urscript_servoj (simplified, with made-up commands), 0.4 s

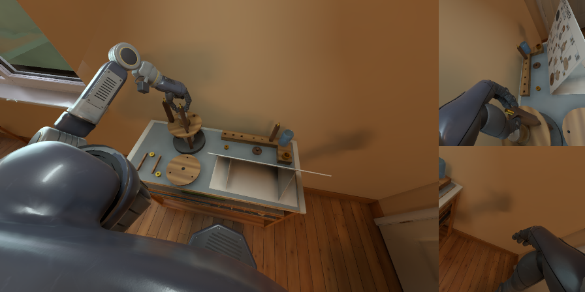R joints 86 57 -37 82 61 -95 -30, 392 -571 301, 0 0 -100, 100 0 0, 96, tips 15 -12 123, 21 106 124, 4 106 125, -13 107 122, -28 104 102. L joints 77 75 -67 89 97 -83 -38, 469 358 320, 0 0 -100, -69 73 0, 15, tips 15 -32 124, 24 -62 125, 7 -61 126, -10 -43 56, -22 -42 51. Torso joints 653. Base. Head 23 55. Camera 98 29 724, 53 23 -82, 39 -92 0
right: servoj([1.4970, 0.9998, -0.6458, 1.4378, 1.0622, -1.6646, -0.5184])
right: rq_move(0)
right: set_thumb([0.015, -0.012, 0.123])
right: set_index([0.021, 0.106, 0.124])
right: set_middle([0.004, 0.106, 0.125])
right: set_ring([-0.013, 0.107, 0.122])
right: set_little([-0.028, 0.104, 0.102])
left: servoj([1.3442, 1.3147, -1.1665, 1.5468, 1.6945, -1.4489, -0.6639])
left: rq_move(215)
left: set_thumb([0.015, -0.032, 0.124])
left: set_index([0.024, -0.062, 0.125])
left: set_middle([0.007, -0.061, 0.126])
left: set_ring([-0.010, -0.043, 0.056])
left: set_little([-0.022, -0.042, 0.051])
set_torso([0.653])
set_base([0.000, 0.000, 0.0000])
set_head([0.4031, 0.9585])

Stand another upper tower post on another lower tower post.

right: servoj([1.4977, 0.9992, -0.6458, 1.4387, 1.0620, -1.6646, -0.5185])
left: servoj([1.3487, 1.2928, -1.1804, 1.5463, 1.6783, -1.4420, -0.6822])
left: rq_move(254)
left: set_thumb([0.017, -0.048, 0.119])
left: set_index([0.023, -0.056, 0.123])
left: set_middle([0.006, -0.053, 0.122])
set_base([0.000, 0.000, -0.0002])
